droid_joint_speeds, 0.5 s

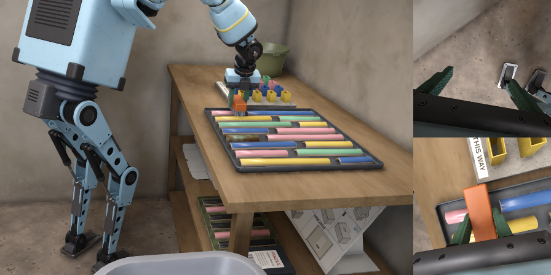R joints 75 127 -100 116 117 -39 -76, 145 -581 873, 20 19 -96, 69 -73 -1, 39. L joints 40 27 -115 48 -161 16 -86, 142 322 378, 1 0 -100, 1 -100 0, 110. Torso joints 449. Base. Camera -1015 -1184 1287, 78 48 -39, 55 -83 7

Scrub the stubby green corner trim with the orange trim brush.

[0.12, 0.16, 0.03, -0.19, 0.18, -0.30, -0.32, 0.73, 0.00, 0.00, 0.00, -0.01, -0.01, 0.00, 0.00, 0.00, 0.000, 0.000, 0.000, 0.001]
